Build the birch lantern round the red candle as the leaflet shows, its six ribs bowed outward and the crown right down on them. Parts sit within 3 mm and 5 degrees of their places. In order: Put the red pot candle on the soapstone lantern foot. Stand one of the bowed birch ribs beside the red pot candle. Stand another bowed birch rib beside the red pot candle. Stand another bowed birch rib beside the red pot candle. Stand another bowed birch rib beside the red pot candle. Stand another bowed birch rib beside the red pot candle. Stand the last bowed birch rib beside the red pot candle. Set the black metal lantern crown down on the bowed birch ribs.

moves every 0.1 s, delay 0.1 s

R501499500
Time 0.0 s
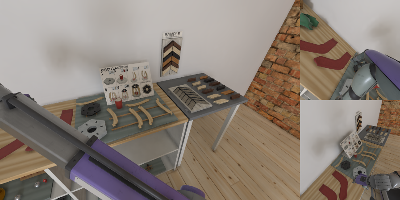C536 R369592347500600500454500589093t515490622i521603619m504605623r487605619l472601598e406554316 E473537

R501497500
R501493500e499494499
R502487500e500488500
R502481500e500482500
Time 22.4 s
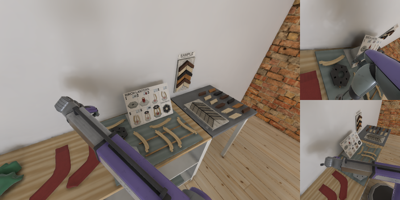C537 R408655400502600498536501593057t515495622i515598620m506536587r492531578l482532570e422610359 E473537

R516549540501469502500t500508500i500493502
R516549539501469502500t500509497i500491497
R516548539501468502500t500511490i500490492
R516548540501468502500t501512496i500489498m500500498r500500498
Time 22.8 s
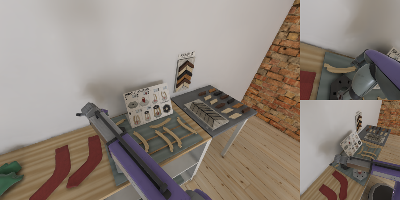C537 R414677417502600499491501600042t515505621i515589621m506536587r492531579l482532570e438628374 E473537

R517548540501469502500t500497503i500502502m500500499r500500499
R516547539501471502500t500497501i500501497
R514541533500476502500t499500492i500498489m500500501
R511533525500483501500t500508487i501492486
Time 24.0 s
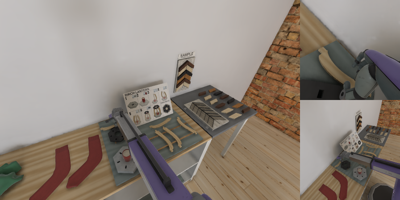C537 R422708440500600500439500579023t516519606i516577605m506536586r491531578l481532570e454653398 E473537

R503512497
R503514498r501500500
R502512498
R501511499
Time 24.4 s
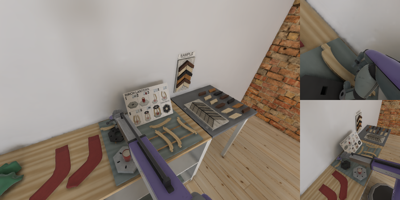C537 R423712439500600500438500579021t516520605i516577606m506536587r491531579l481532571e455657398 E473537

R501511500t501501500i501497500
R501510499t502504499i501495499
Ri501495499
Rt501505500i500495500
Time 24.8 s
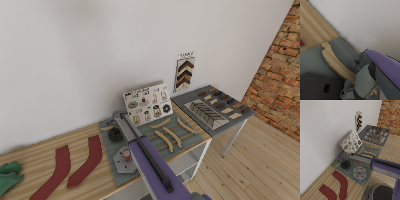C537 R422713439501600499439502579017t516523604i517573605m506536587r492531579l482532571e453657399 E473537

Ri500495500
Ri500496500
Rt502504501i501495500
Rt502504501i501495500
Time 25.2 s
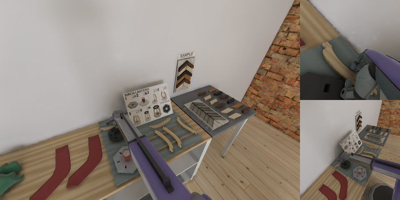C537 R422713439501600499439502579013t516524603i518568605m506536587r492531579l482532571e453657399 E473537

Rt502504501i501495500
R500509501502500502500t502504501i501495499
Rt501504501i500495499
Rt501505501i500495499
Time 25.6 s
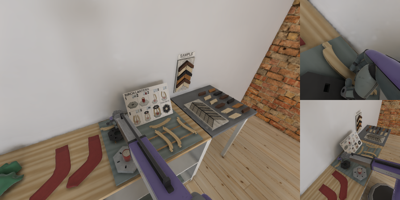C537 R422713439501600499439501579007t516527603i519562605m506536587r492531579l482532571e453657399 E473537

Ri500495499
Rt501505500i501495499
Rt501505500i501495499
Rt501505500i501496499
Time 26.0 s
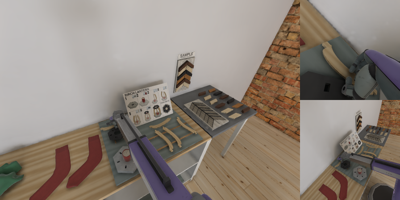C537 R422713439501600499439501579000t517531604i519556604m506536587r492531579l482532571e453658399 E473537

Rt501505500
Rt501505500
Rt501505500
Rt501505500
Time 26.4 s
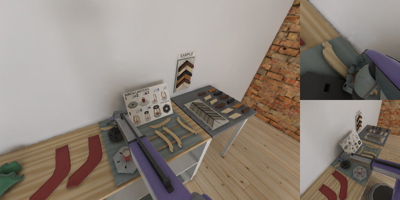C537 R422714439501600499439501579000t517537604i520553603m506536587r492531579l482532571e453658399 E473537

Rt501505500
Rt501505500
hold
R500500500500500500500
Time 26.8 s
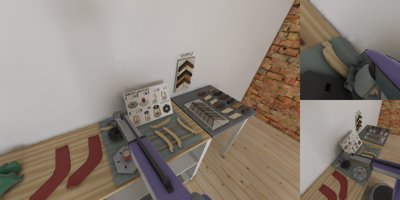C537 R423714439500600500438501579000t517541604i520553603m506536587r492531579l482532571e454658399 E473537

Rt501499500i500499499
Rt501501499i500497498m500500498r500499497l501500498
R501503500m500499496r500499496l501499497
Rt501501499m500498496r500499496l501499496
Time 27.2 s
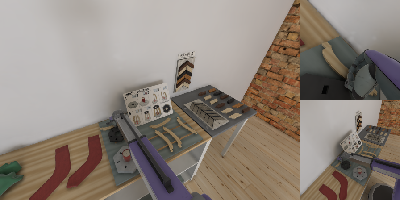C537 R423713439501600499438501579000t517541603i520553602m506536586r492531577l482532570e454658399 E473537

R500499500500500500500m500498496r500499496l501499496
Rm500499496r500499496
Rr500499496l501500498
Rm500500497
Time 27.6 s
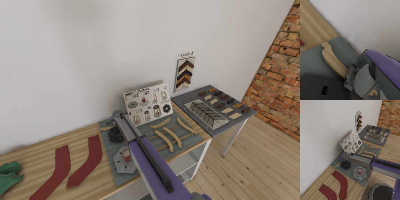C537 R423713439501600499438502579000t517540603i520552602m506534580r492530573l483531565e454657399 E473537

hold
Rt500499501i500501500m500499500r500500499
Rt499492503i498511502m500501503r499501502l500501502
Rt499483503i497521503r499501503l500500504
Rt499482502i497522502m500501503l500500505
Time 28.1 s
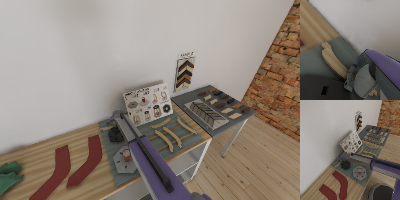C537 R422713439501600499438501579000t516535605i518562604m507535581r491530574l482531566e454657399 E473537

R502501499t498483501i498514501m500501503r500501503l500500504
Rt500486500m500501503r500501503
Rt501489500m500501503l500501502
Rm500501503
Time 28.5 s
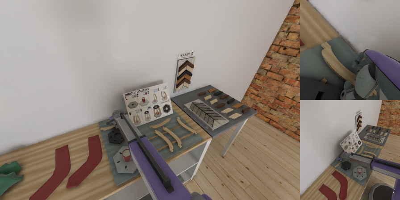C537 R423713439501600498438502579023t515518606i516576605m507536584r491531578l482531569e454657399 E473537

R501498498501500501500l500501501
R501494498502500502500t502496498l500501501
R501489498t502497498
R501484499t501501498
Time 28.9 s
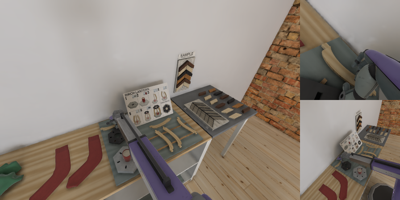C537 R423711439500600500438500579025t517516607i516576605m507536586r491531578l482532570e455656398 E473537

R501486500t500503499
Rt499503499
R501498499
hold
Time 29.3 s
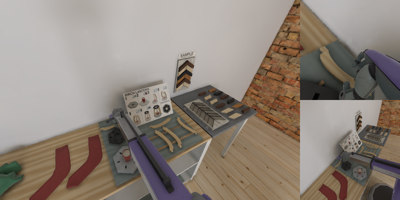C537 R423708439500600500438500579022t516519606i516576605m507536586r491531578l482532570e455653398 E473537

hold
R502503501500497500500
R503508504500494500500
R503512505500494500500
R503514504500495500500
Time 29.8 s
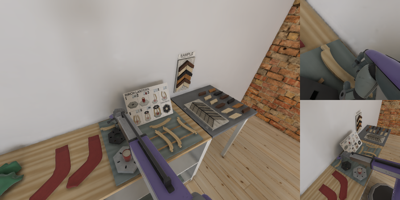C537 R423711440500600500433500575022t516519606i516576605m507536586r491531578l482532570e456656400 E473537

R503512502500497500500
R502509500
R501505499
hold
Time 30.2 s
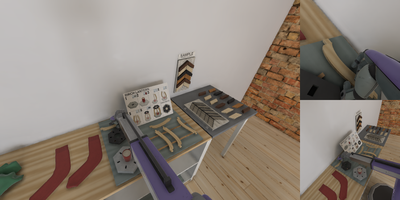C537 R424716441500600500431500573022t516519606i516576605m507536586r491531578l482532570e457660401 E473537

hold
Rt501503499i501496500
Rt501504498i501495500
Rt501504498
Rt500504499i500495500
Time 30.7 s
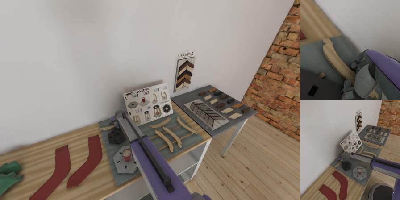C537 R424716441500600500431500573016t517523604i517572605m507536586r491531578l482532570e457660401 E473537

Rt500504500i500495500
Rt500504500i500495500
Ri501495499
Ri501495499
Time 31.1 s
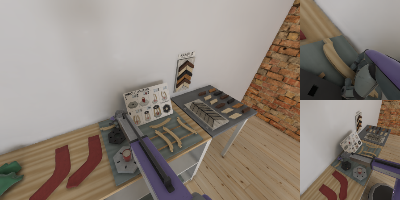C537 R424716441500600500431500573010t517527604i518567605m507536586r491531578l482532570e457660401 E473537

Rt500500499i500498499r500500499
Rt500504499i500495498m500499497r500499496l501500498
Rt500507497i501493496m500498496l502499496
Rm500498496r500499496
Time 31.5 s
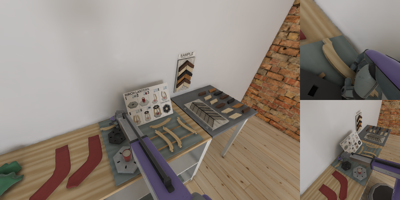C537 R424716441500600500431500573009t517527604i518566605m507536584r491531576l482532568e457660401 E473537

Rt501509497i502491496m500498496r500499496l502500496
Rm500498496r500499496l502500496
Rm500499496r500499496l501499496
Rm500499496r500499496l501499496
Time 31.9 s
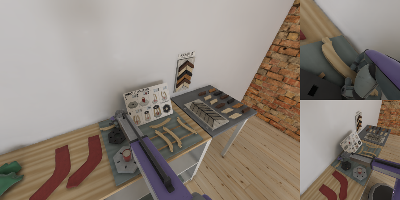C537 R424715441500600500431500573007t517528605i519565604m507533579r492530572l484531563e457659401 E473537

Rm500499496r500499496l500499496
R501498500m500499496r500499496
R501494500t501508496m500499496r500499496l500500498
R501490499i501492497m500499496r500500496l500501498
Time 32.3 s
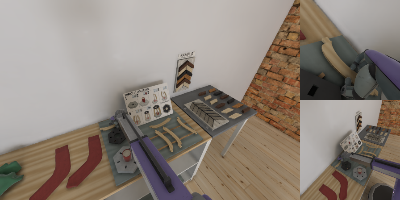C537 R424715441500600500431500573006t518528605i519565604m507532574r492528568l483530559e457659401 E473537

R501488499
R501484499m500500497r500500497
R501478500
R501472500m500501498r500500497
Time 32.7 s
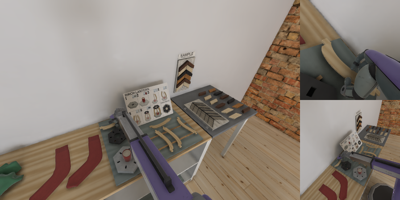C537 R424708441500600500431500573005t518528605i519565604m507532571r492528565l483531557e457653401 E473537

R501468499
R501465499
R501465499
R501470500
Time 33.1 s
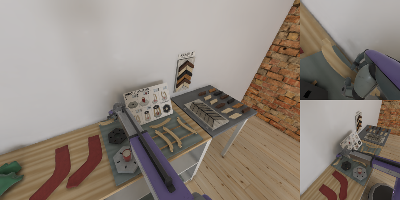C537 R424694441500600500431500573006t518528605i519565604m507532570r492528564l483531557e457641401 E473537

R501477499
R501486499
hold
R501498500
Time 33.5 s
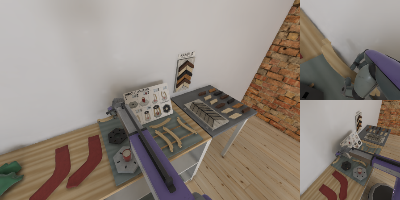C537 R424688441500600500431500573006t518528605i519565604m507532570r492528564l483531557e457636401 E473537

hold
hold
R503499496500503501500t501509495i501493498
R505499491500507501500
R509499485500514500500
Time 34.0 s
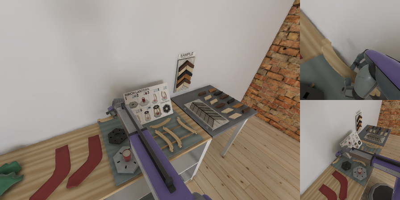C537 R425688439499600500435500576006t518528605i519565605m507532570r492528564l483531557e458636398 E473537

R513499479500520500500
R515499475501523500500
R514499475500524499500
R515499475500524499500
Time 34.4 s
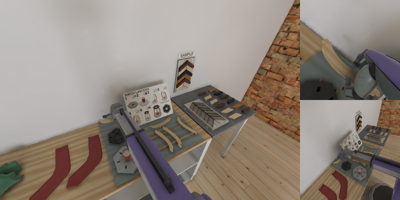C537 R430688430499600500462500593006t518528605i519566605m507532570r492528564l483531557e457636384 E473537

R515499475500524500500
R515500475500524500500
R514500474500524499500
R515500474499524499500
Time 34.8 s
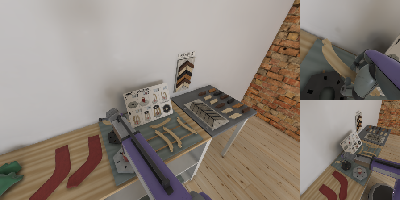C537 R436688419499600501497499600006t518528605i519566605m507532570r492528564l483531557e455636370 E473537

R515500475499524499500
R515502476500524499500
R514505475500524500500
R512514480499519500500
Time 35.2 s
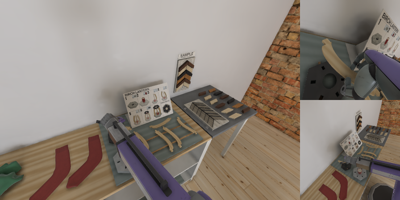C537 R442690409499600501532499595006t518528605i519566605m507532570r492528564l483531557e453637361 E473537

R508525487499513499500
R504532494499507499500
R502534498
R501530499
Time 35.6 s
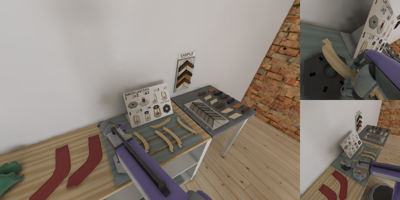C537 R444702405499600500543500590006t518528605i519566605m507532570r492528564l483531557e451647359 E473537

R501523499
R501515500
R501511500
R501506500t500504498i500496499r500500499
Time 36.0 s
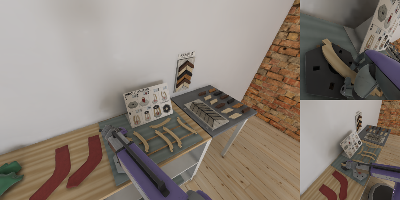C537 R444710405500600500543500590006t518528605i519566605m507532570r492528564l483531557e451654360 E473537

Rt500499500i500501500r500500499
R501501499r499500500
Rr499500500
Rt500498500i500501500r500500499
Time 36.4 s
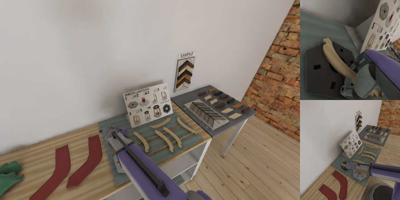C537 R444711405500600500543500590008t518527605i518568606m507532570r492528565l483531557e451655360 E473537

R501499500t500498500r500500499
Rt499494501i499506499m500500502r500500501l500500502
Rt499493501i499508499m500501508r500500505l500500506
Rt498493502i498509500m500501511r500502509l500500509
Rt499496501m500502511l500501509
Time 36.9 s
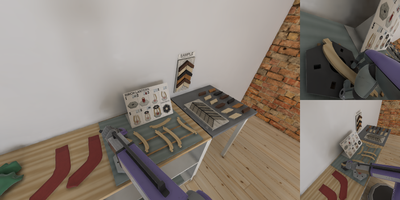C537 R444711405500600500543500590020t517520606i517576605m507533576r492529570l482531562e451655360 E473537

Ri499503500m500503509r500501504l500501505
Rm499503506r499501503l500501504
Rr499501503
Rm500501502r499501503
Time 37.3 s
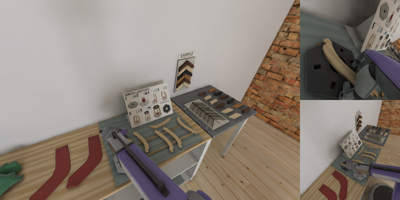C537 R444711405500600500543500590024t517518607i516579605m506536586r491531576l482532568e451655360 E473537

Rl500501502
Rm500500501l500501502
R501498500
hold
R501496500
R501494500
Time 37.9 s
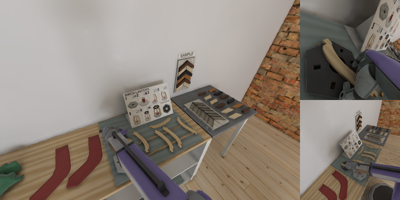C537 R444711405500600500543500590025t517518607i516579605m506536587r491531578l482533570e451654360 E473537

R501490499
R501487499
R501484500
R501483500
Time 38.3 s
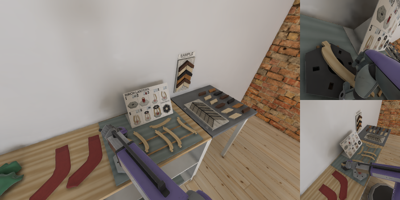C537 R444707405500600500543500590025t517518607i516579605m506536587r491531578l482533570e451650359 E473537

R501487500
hold
hold
R501498500
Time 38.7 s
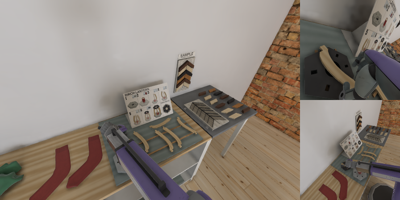C537 R444703405500600500543500590025t517518607i516579605m506536587r491531578l482533570e451648359 E473537

R501491500
R501484499
R501474499
R501467500
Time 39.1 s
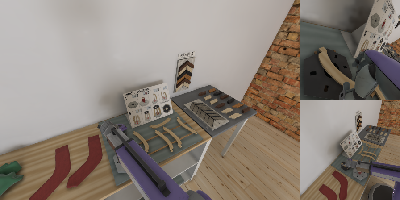C537 R444698405500600500543500590025t517518607i516579605m506536587r491531578l482533570e451642359 E473537

R501472500
R501482500
R501490500
hold
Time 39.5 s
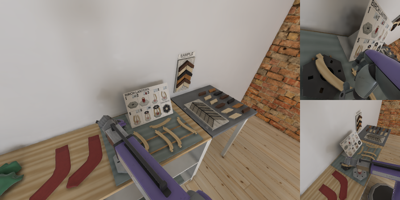C537 R444688405500600500543500590025t517518607i516579605m506536587r491531578l482533570e451635359 E473537

hold
hold
B499497500
B497490500
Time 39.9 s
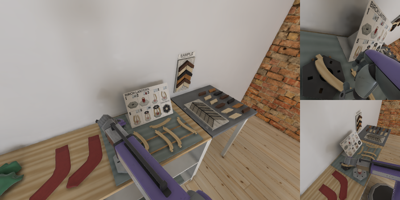C537 R444688405500600500543500590025t517518607i516579605m506536587r491531578l482533570e452635359 E473537

B495479500
B492468500
R503499500 B489458500
B487451500
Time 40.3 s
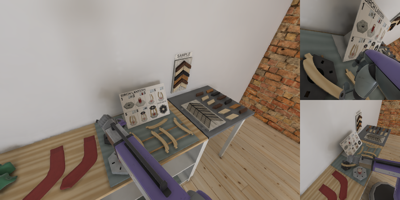C537 R451686407500600500543500590025t517518607i516579605m506536587r491531578l482533570e459633361 E473537

B485444500
B483439500
B483436500
B483436500
